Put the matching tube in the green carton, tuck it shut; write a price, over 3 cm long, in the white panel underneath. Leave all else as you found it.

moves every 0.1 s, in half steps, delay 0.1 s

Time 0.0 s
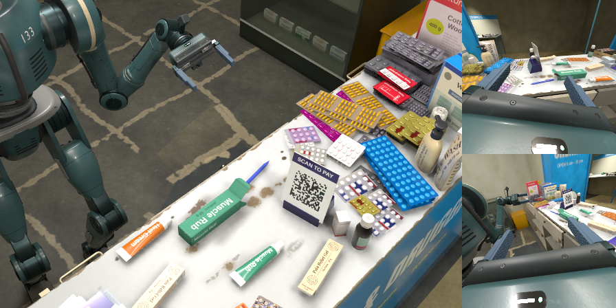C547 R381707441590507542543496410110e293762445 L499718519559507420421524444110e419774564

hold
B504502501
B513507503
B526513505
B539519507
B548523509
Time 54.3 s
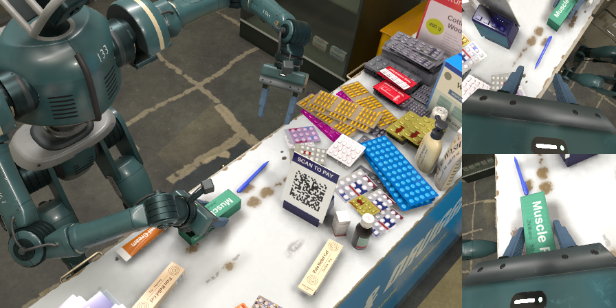C547 R501763445550571550571500430057e402751412 L537732496483584449406503535060e511697589

R501498502
R506486506
R511472510
R515454517
R515442517
R497434502500508500500e515484494
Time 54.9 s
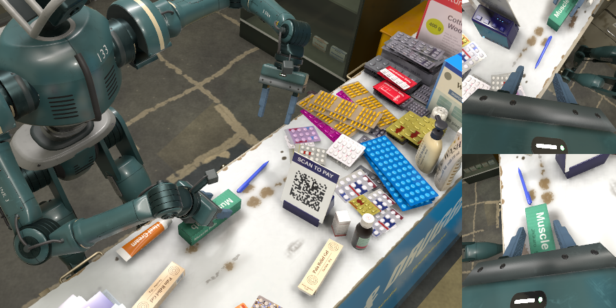C547 R503756447550571550571500430057e406748411 L537732496483584449406503535060e511697589

R473434481500516500500
R450442462500522500500
R437448449500524500500
R431454446500524500500
R431454446500524500500e446498472
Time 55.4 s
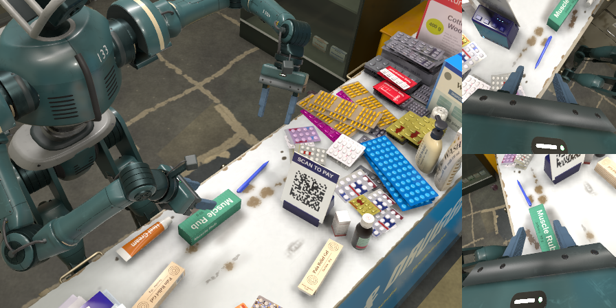C547 R493740439558571541558499418057e402745406 L537732496483584449406503535060e511697589

R431454446500524500500e450496474
R433456447501524502500
R446466456501520502500
R460474468500514500500
R478486483
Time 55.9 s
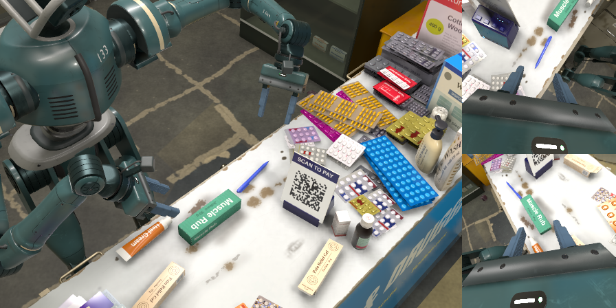C547 R476729426565571528540500408057e389743398 L537732496483584449406503535060e511697589

hold
hold
hold
hold
hold
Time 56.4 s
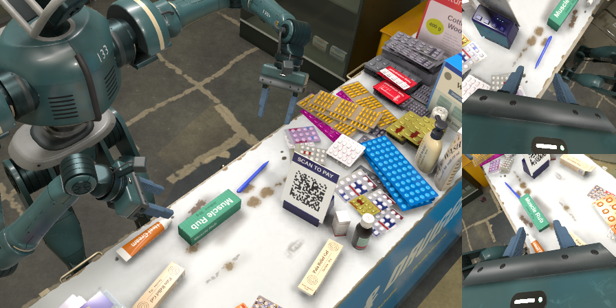C547 R474728424565571527538500408057e386743397 L537732496483584449406503535060e511697589

hold
hold
hold
hold
hold
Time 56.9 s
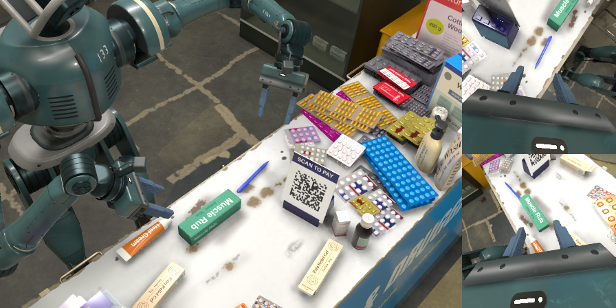C547 R474728424565571527539500408057e386743397 L537732496483584449406503535060e511697589

done
